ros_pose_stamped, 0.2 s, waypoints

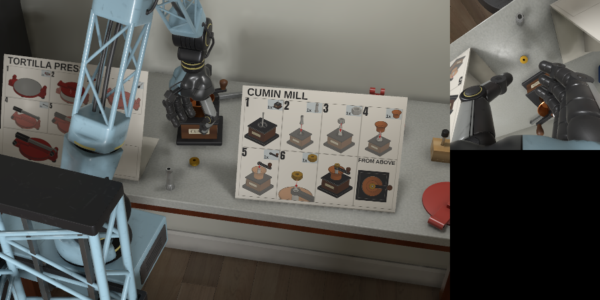R 555 -39 154, 3 4 -100, 38 92 4, 53, tips 0 -37 176, 30 35 178, 0 39 178, -30 35 178. Camera -782 -582 1237, 73 25 -63, 32 -95 0
pose: {position: {x: 0.5545, y: -0.0386, z: 0.1543}, orientation: {x: 0.195, y: 0.981, z: 0.021, w: 0.010}}
gripper: {position: 0.0525}
thumb: {thumb_x: 0.0000, thumb_y: -0.0372, thumb_z: 0.1756}
index: {index_x: 0.0303, index_y: 0.0349, index_z: 0.1776}
middle: {middle_x: 0.0000, middle_y: 0.0386, middle_z: 0.1781}
ring: {ring_x: -0.0303, ring_y: 0.0347, ring_z: 0.1777}

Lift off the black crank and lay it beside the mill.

pose: {position: {x: 0.5677, y: -0.0399, z: 0.1962}, orientation: {x: 0.387, y: 0.922, z: 0.017, w: 0.010}}
gripper: {position: 0.0588}
thumb: {thumb_x: 0.0000, thumb_y: -0.0420, thumb_z: 0.1763}
index: {index_x: 0.0303, index_y: 0.0391, index_z: 0.1779}
middle: {middle_x: 0.0000, middle_y: 0.0396, middle_z: 0.1781}
ring: {ring_x: -0.0303, ring_y: 0.0391, ring_z: 0.1781}
